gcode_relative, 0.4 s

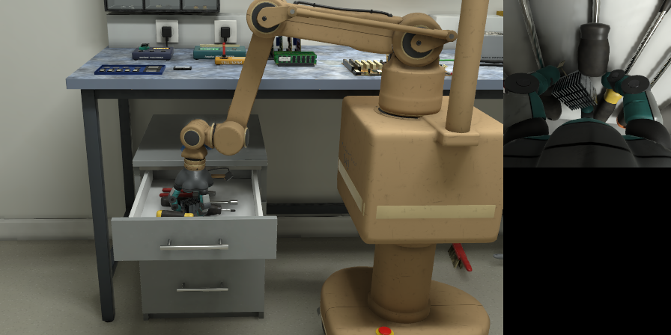R 584 -135 29, 5 -2 -100, 37 93 0, 66, tips 0 -52 120, 29 17 119, -40 23 120. Camera 491 1389 709, -4 -94 -35, -100 4 1

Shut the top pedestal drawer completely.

G91 G1 X0.0 Y0.0 Z0.0 A0.0 B0.0 C0.0 S67.9
M100 (thumb) 0.0 5.6 -0.1
M100 (index) 1.6 0.7 -0.3
M100 (middle) 1.3 -0.9 0.1
